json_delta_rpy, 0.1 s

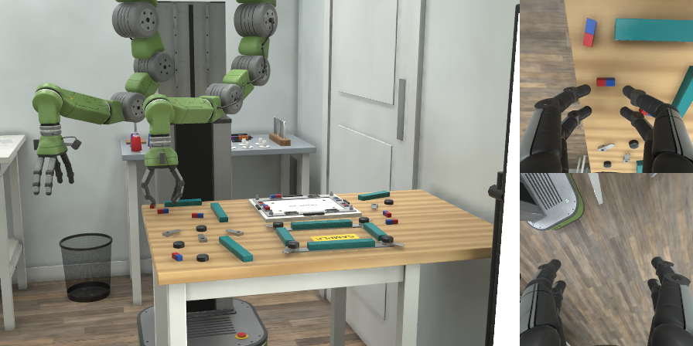R 306 -465 73, 0 1 -100, 92 -38 -1, 126, tips 18 -74 147, 18 74 147, -18 74 147, -18 -74 147. L 447 -160 46, 12 1 -99, 1 100 1, 45, tips 18 31 147, 18 -31 147, -18 -30 147, -18 30 147. Base. Camera 2313 -312 509, -95 22 -20, 23 97 0

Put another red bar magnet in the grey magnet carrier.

{"left": {"position": {"x": 0.4, "y": -0.5, "z": -3.5}, "grip": 0.37}}
